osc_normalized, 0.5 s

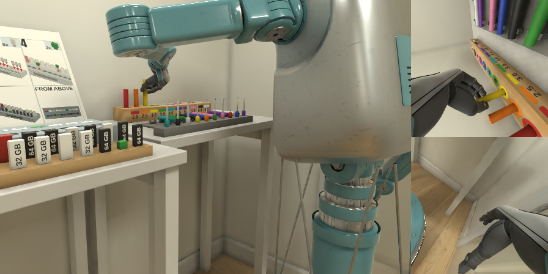R 151 -290 422, 1 0 -100, 100 1 1, 96, tips 15 -12 123, 21 106 124, 4 106 125. L 608 290 907, 77 31 -55, -35 93 2, 11, tips 15 -34 124, 24 -60 125, 6 -60 125. Base. Camera -417 802 962, 78 -59 -19, -60 -80 2

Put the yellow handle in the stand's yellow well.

[0.000, 0.000, 0.000, 0.000, 0.000, 0.000, -1.00, 0.000, 0.000, 0.000, 0.000, 0.000, 0.000, 0.000, 0.000, 0.000, 0.001, 0.002, -0.046, 0.000, 0.000, 0.000, 1.00, 0.000, 0.000, 0.000, 0.000, 0.000, 0.000, 0.000, 0.000, 0.000, 0.000, 0.000, 0.000]
